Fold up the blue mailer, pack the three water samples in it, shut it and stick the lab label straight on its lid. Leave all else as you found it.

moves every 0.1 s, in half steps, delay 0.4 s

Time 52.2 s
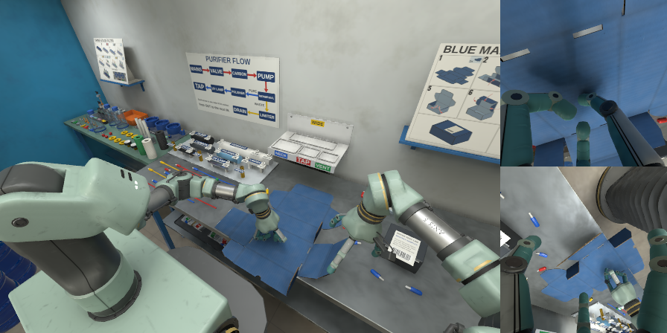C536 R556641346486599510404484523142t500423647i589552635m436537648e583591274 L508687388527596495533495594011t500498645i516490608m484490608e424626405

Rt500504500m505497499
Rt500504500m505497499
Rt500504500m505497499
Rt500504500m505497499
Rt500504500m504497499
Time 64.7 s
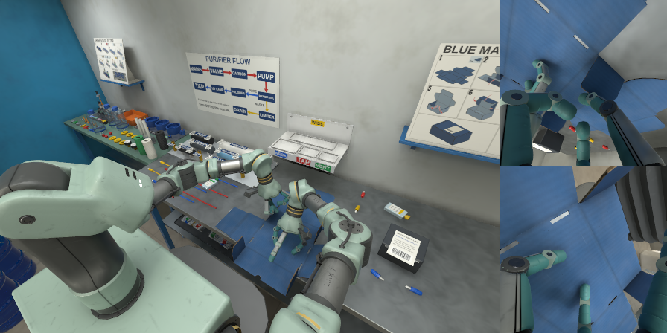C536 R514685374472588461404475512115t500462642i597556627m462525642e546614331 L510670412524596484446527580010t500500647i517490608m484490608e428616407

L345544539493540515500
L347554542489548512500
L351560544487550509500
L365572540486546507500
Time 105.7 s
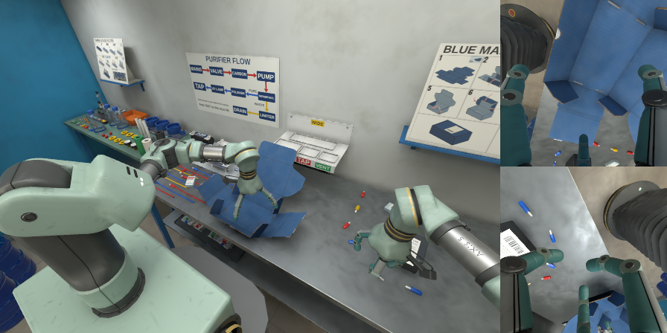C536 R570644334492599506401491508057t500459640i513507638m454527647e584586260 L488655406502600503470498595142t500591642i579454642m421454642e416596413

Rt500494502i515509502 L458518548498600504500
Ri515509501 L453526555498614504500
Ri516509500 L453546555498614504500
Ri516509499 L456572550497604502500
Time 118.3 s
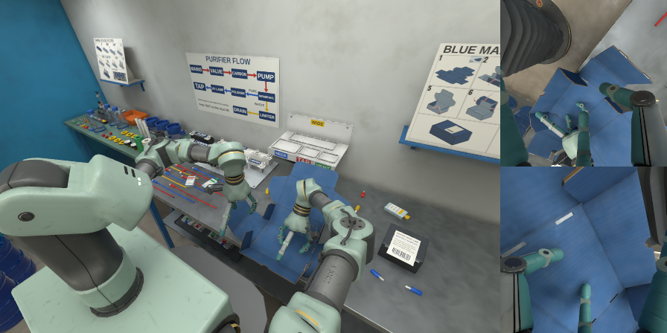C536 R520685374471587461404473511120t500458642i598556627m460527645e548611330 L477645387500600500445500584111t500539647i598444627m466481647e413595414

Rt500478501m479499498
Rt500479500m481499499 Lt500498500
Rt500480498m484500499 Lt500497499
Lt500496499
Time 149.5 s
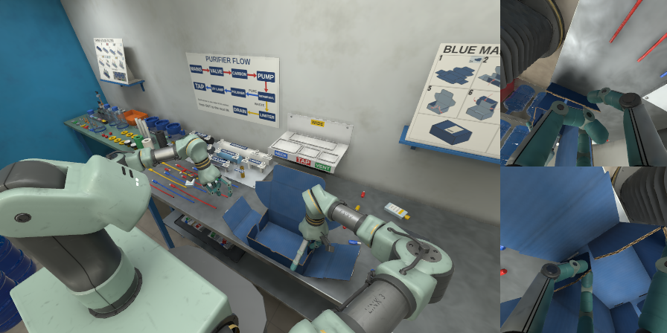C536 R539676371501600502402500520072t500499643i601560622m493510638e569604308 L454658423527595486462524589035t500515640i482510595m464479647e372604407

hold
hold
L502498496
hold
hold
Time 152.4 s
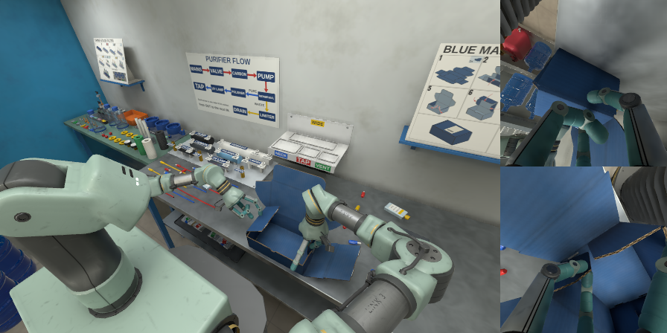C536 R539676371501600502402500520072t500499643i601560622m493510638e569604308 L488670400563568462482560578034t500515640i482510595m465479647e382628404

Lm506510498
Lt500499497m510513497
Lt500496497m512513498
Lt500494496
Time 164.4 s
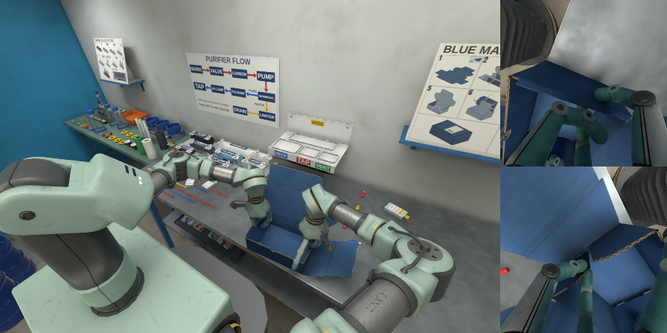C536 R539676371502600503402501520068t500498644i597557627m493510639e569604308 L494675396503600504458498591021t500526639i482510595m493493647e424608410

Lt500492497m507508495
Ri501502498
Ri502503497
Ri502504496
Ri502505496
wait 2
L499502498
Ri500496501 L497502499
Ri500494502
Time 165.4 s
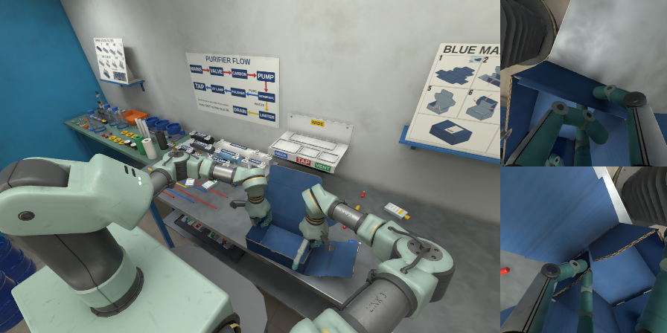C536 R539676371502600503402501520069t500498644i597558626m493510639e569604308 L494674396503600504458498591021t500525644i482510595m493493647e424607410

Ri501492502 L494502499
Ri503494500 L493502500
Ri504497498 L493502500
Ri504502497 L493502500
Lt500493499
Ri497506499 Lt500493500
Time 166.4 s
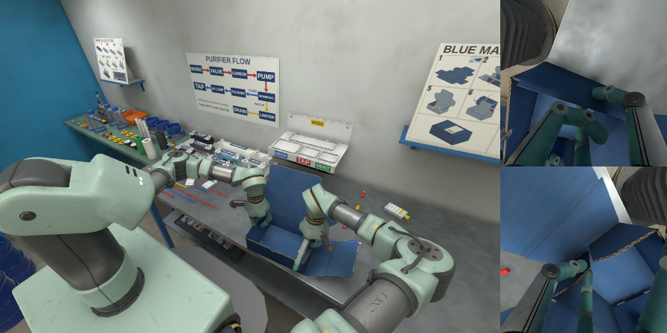C536 R539676371502600503402501520070t500498644i601553625m494510639e569604308 L493674397504600504459498591020t500523643i482510595m493492647e423607411

Ri502502497 L493504500
L489504502
L488504504
L486504505
hold
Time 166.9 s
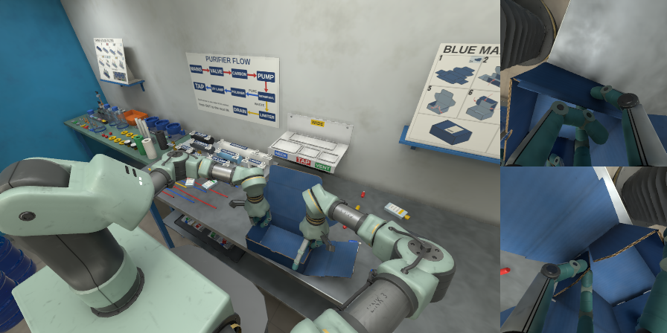C536 R539676371502600503402501520068t500498644i597556627m493510639e569604308 L493674397503600504459498591020t500521647i482510595m492491648e423607411

hold
hold
L492502503
hold
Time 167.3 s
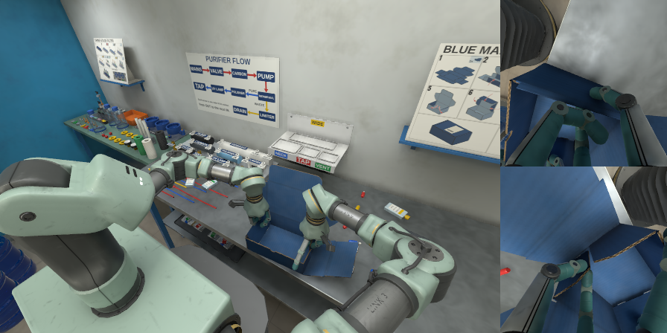C536 R539676371502600503402501520068t500498644i596556628m493510639e569604308 L492674397504600504459498591019t500519647i482510595m492490648e422607411

hold
Lt500511500
hold
Lt500509500
Lt500505500
hold
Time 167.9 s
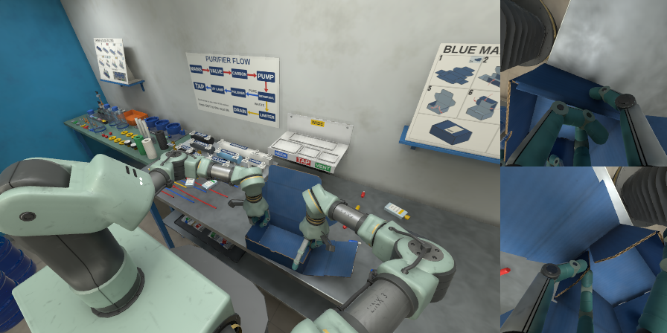C536 R539676371502600503402501520068t500498644i596556628m493510639e569604308 L492674398504600504459498591019t500519647i482510595m492490648e421607411

hold
hold
hold
hold
Lt500511498
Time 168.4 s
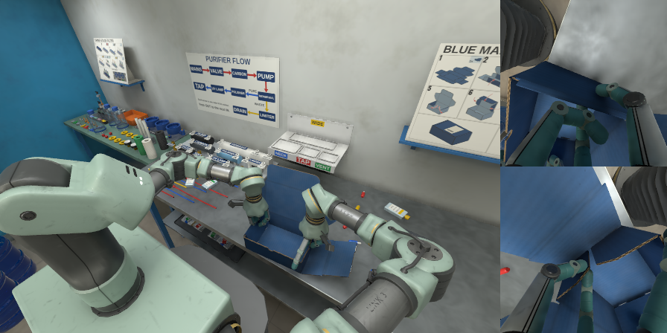C536 R539676371502600503402501520068t500498644i596557628m494510639e569604308 L492674398504600504459498591024t500531647i482510595m494494646e421607411

Lt500495498
Lt500487497
Lt500482496
Lt500488496
Lt500490496
Lt500488495
Lt500487495
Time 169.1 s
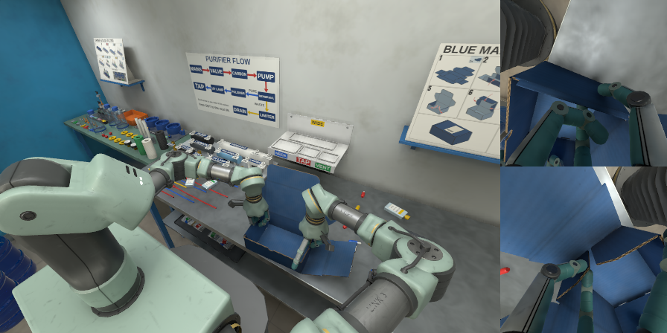C536 R539676371502600503402501520068t500498644i596557628m494510639e569604308 L492674398504600504459498591023t500529645i482510595m494494646e421607411

Lt500486494
Lt500486494
hold
hold
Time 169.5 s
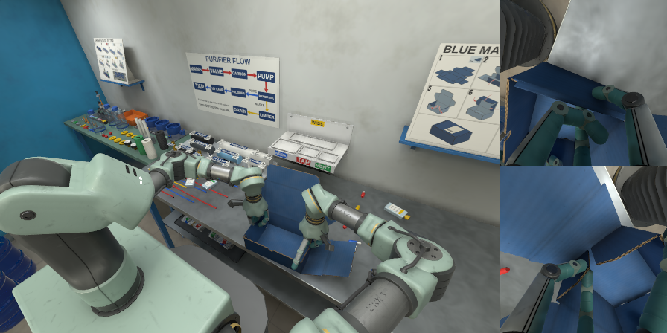C536 R539676371502600503402501520068t500498644i596557628m494510639e569604308 L492675398503600504459498591019t500523644i482510595m494492646e421607411

L501498497500488500500
L501498497500474500500
L502498496499462498500
L502498496499458498500
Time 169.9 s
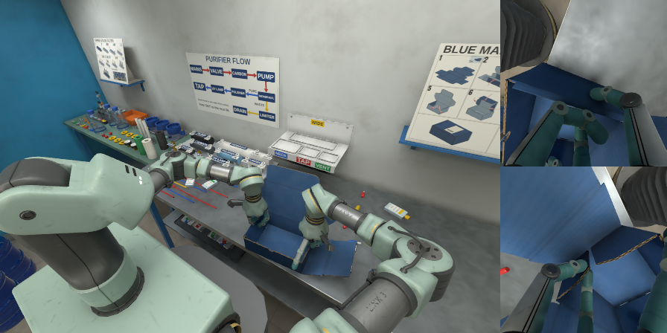C536 R539676371502600503402501520068t500498644i596556628m494510639e569604308 L491675398503600504458498591018t500520644i482510595m495490646e421607411

L502498496501468497500
hold
hold
hold
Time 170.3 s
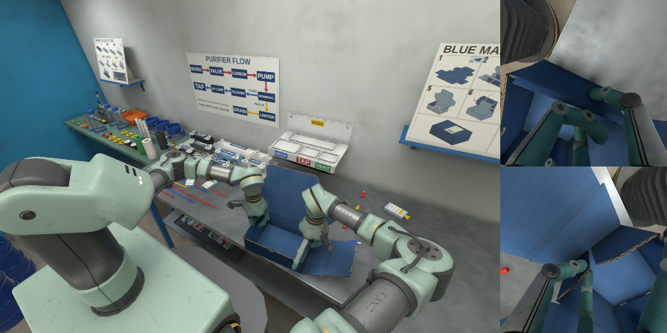C536 R539676371502600503402501520068t500498644i596556628m494510639e569604308 L491675398503600503449499586018t500519644i482510595m496490646e421608411

hold
hold
Rt500488502i501501499m493504499
Rt500489501m493502499
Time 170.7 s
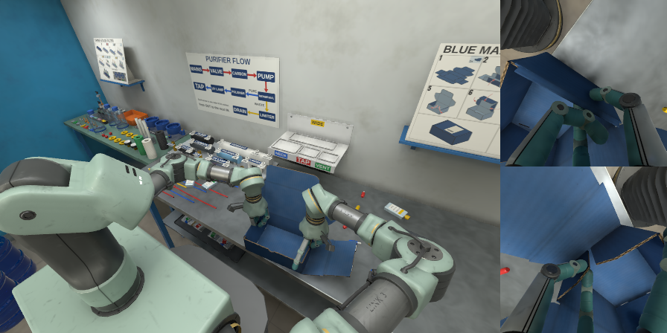C536 R539676371502600503402501520068t500498644i597556628m494510639e569604308 L492675398504600504438499579017t500519644i482510595m498490645e421610411

Rt500488501i502501498m492501499
Rt500489500m492503500
Rt500486501m491505501 L499498498
Rt500484502i499500501m491507502
Rt500484502i498500501m490507502
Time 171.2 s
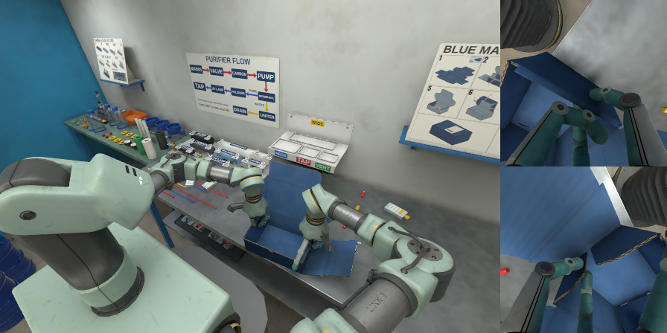C536 R539676371502600503402501520078t500489645i598557626m489512638e569604308 L492675398504600504438499578017t500519644i482510595m498490645e421610411

Ri496499503m490506502
Ri495499504
hold
Ri499501501
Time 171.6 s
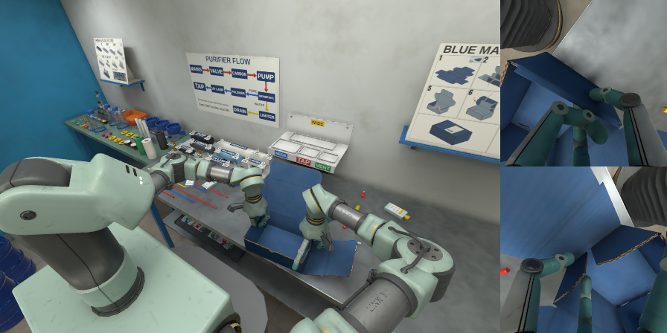C536 R539676371502600503402501520096t500473646i599557626m480517639e569604308 L492675398504600504438499578017t500519644i482510595m498490645e421610411

Ri500501500
Ri501501499
hold
R497490499i498499502
R490450500502502503500i497498503
R477406501505506511500i496497504
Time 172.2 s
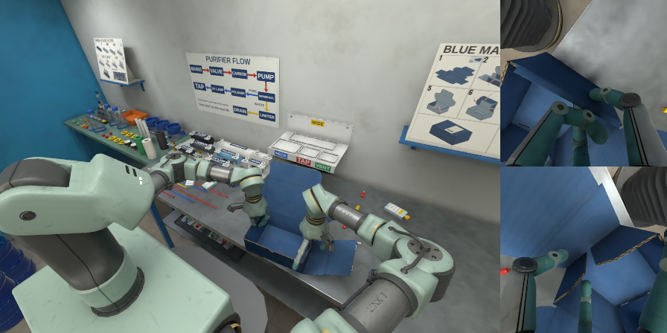C536 R539676371502600503402501520106t500465647i597556627m471521640e569604308 L492675398504600504438499578017t500519644i482510595m498490645e421610411

R443390505510512529500i499499501m500499501
R414402509516518545500t500501500i501501499m500497503
R420436507514516541500i502502498m502496503
R449464504i502501498m502496503
Rm501498503
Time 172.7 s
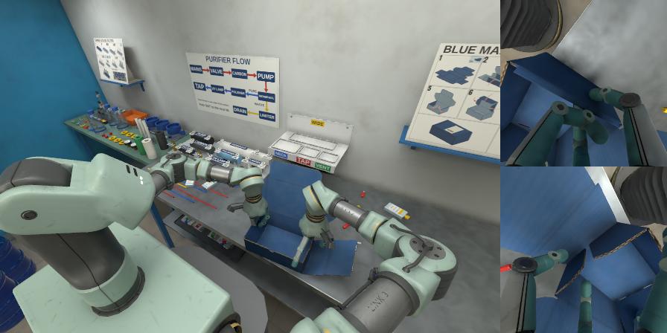C536 R539673372501600503402500520106t500465647i596556628m471521640e570601308 L492675398504600504438499578017t500519643i482510595m498490645e421610411

Rm499499503
hold
hold
hold
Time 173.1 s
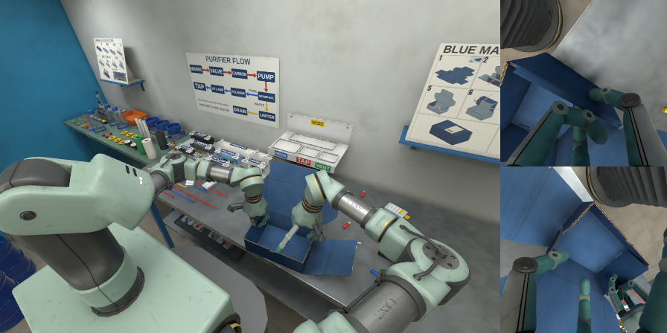C536 R527659373481598511406479528104t500466647i597556627m472518644e571602305 L492675398504600504438499578017t500518643i482510595m498490645e421610411

hold
hold
R498498497
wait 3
Rt500501500
Rt500510502i491495509m503498502
Rt500531501i464481525m505496506
Rt500550493i439469529m510493508
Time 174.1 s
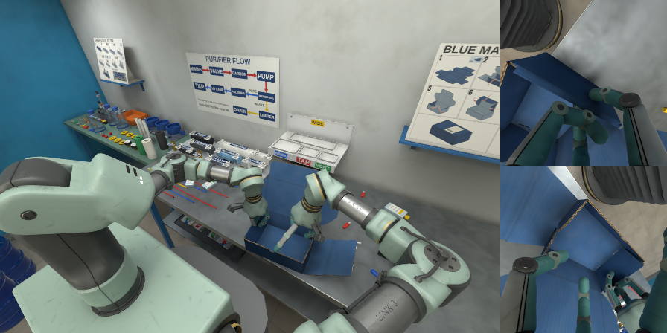C536 R526658373479597512407477528104t500466647i597556627m471517646e572602304 L492675398504600504438499578017t500518643i482510595m498489645e421610411

Rt500555484i431465521m513492506
Ri442470507m511493503
hold
Rt500508494i490495499m503498500
Rt500499501i495497497m503498496
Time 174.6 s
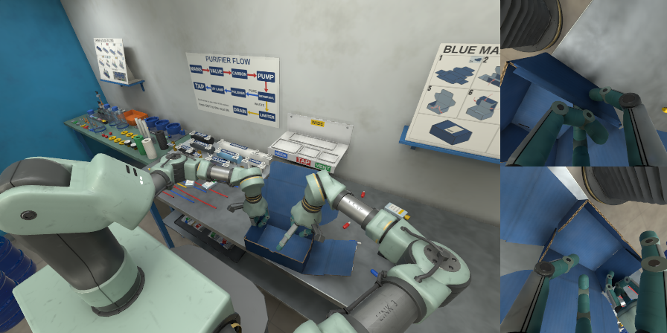C536 R526658373480597512407477528064t500492649i570542648m474515652e572602304 L492675398504600504438499578017t500518643i482510595m498489645e421610411

Rt500487508i495495486m505497485
Rt500475513i495493467m503499467
Rt500477511i503497458m498502459
Rt500481507i508502466m493505468
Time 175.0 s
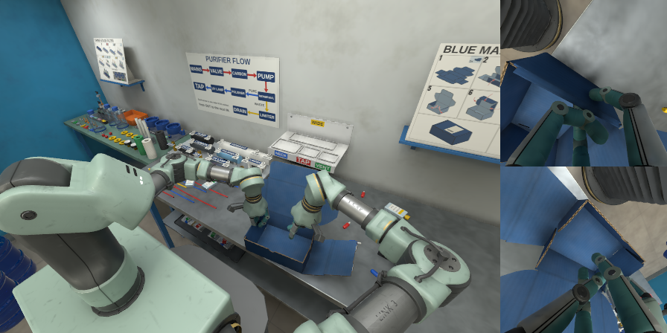C536 R526658373480597512407477528031t500530633i516514656m484509655e572602304 L492675398504600504438499578017t500518643i482510595m498489645e421610411

Rt500484507i504504479m496505480
Rt500492503i503503496m497503496
Rt500496501i501501498m498501498
R496500501501502502500
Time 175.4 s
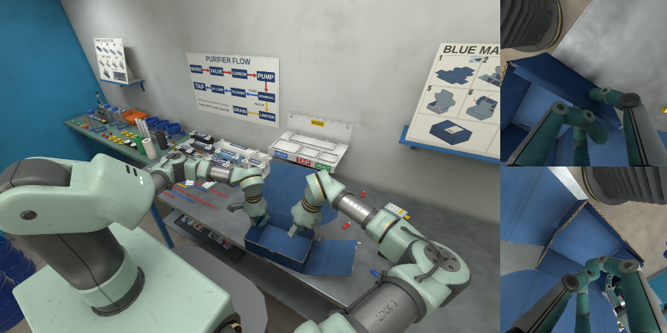C536 R526658373479597512407477528014t500518639i512506630m488504629e572602304 L492675398504600504438499578017t500518643i482510595m498489645e421610411

R479518512503502515500
R462538526507504527500
R447556536507504539500
R442564543510504542500
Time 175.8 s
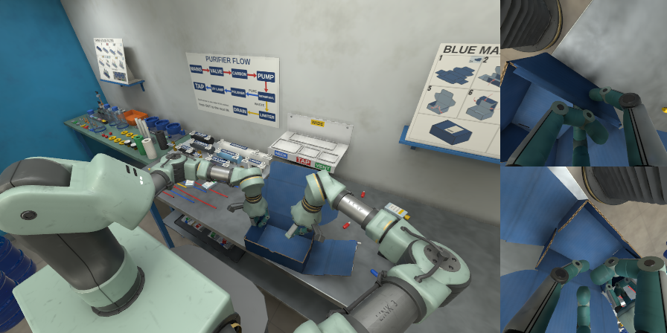C536 R526658373479597512407477528010t500502646i516509611m484509611e572602304 L492675398504600504438499578017t500518643i482510595m498489645e421610411

R439568542515504546500
R438570540519504548500
R440572539524504552500
R438574538526502552500
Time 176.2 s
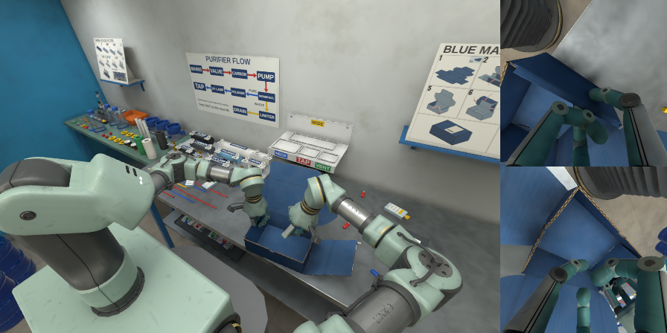C536 R521663377469594514410466529009t500500647i516509609m484509609e570609305 L492675398504600504438499578017t500518643i482510595m498489645e421610411

R438572538529502553500
R437568536528504551500
R446548530521504537500
R455526523
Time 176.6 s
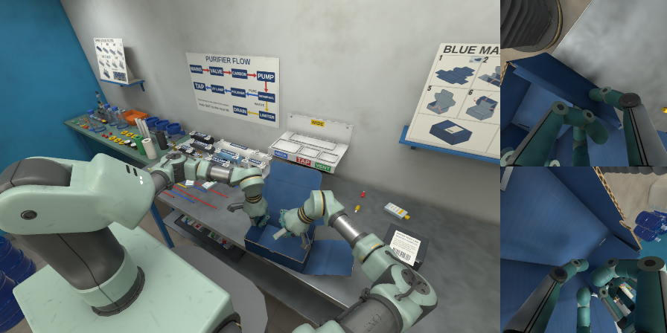C536 R511673384447582522423443527009t500500647i516509609m484509609e565625304 L492675398504600504438499578017t500518643i482510595m498489645e421610411

R465508517
R469500514502500503500
R472498512
R474498511
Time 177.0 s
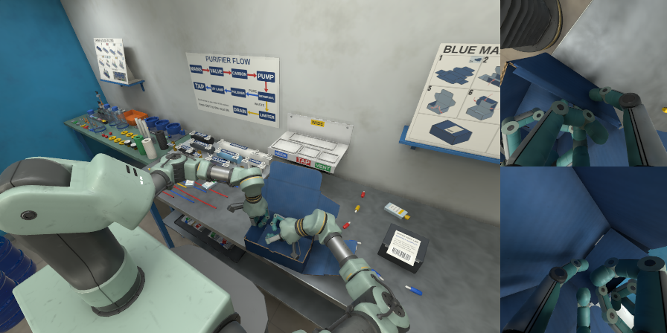C536 R502683389429563531439423519009t500500647i516509609m484509609e556642301 L492675398504600504438499578017t500518643i482510595m498489645e421610411

R472496512
R469496512 Lt500500498
R475496510 L502496496500500500500t500503498
Rt500502499 Lt500503499
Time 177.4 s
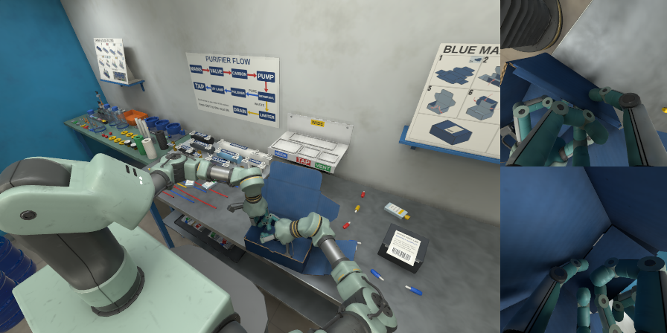C536 R497685393426558534444419517009t500500647i516509609m484509609e553645303 L492675398504600504438499578016t500518643i482510595m498490645e421610411

R487496502t500503499 Lt500498498
L504498495t500491496
Rt500504499
Rt500504498
